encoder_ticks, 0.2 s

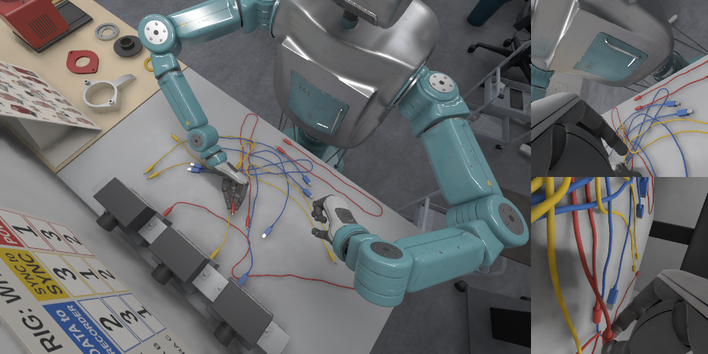R joints 99 36 -117 104 32 3 -23, 544 -8 50, 71 44 -55, -52 85 0, 0, tips 13 36 124, 17 57 126, 7 45 62. L joints 105 49 -73 88 131 -100 -101, 486 208 253, 18 -25 -95, 81 58 0, 12, tips 15 -28 124, 15 -66 126, 6 -43 74. Torso joints 193. Base. Camera 659 174 809, -31 -20 -93, -62 78 4
3177,2460,711,3226,2409,2081,1786,0,13,36,124,17,57,126,7,45,62,3246,2606,1220,3051,3542,916,901,12,15,-28,124,15,-66,126,6,-43,74,193,0,0,2048

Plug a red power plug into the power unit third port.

3156,2549,762,3288,2408,2012,1789,0,15,50,120,18,43,121,7,45,63,3246,2606,1220,3050,3541,916,901,12,16,-27,124,15,-66,125,7,-44,74,193,0,0,2048
